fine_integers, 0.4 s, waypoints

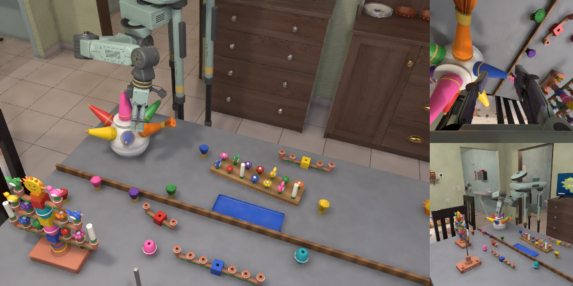R 621 424 236, 22 -5 -97, 69 71 12, 53. Base. Camera 1292 1284 1085, -60 -45 -66, -63 78 3
62088,42421,23642,11076,26926,560,5271,0,0,0

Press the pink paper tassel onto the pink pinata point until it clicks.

72321,38874,18915,4913,28313,-650,5273,6,-8,-3
